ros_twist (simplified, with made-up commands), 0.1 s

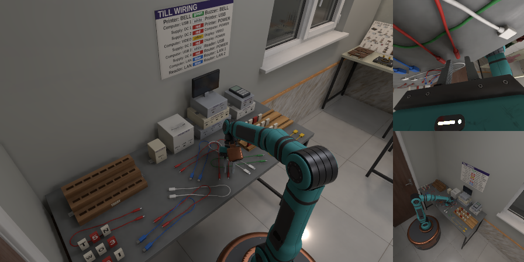R 454 42 834, -55 30 -78, -48 -88 0, 30. Camera -261 519 1807, 71 -29 -64, -38 -93 0

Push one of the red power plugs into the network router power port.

twist: {linear: {x: -0.002, y: 0.000, z: -0.003}, angular: {x: 0.00, y: 0.00, z: 0.00}}
gripper: {position: 0.030}
